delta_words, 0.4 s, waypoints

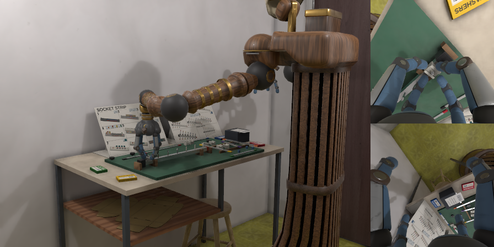R 516 255 2757, 0 100 0, -54 0 -84, 195, tips 0 -110 179, 109 0 179, 0 109 179, -109 0 179. L -182 500 1944, 0 100 0, -75 0 -67, 33, tips 0 25 176, 29 0 178, 0 -28 178, -29 0 178. Base. Camera 573, 0 17 98, 100 0 0

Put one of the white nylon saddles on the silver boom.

R right 0 tipaway 0 L up 6 open 17t500514504i503500500m500497501r498500500
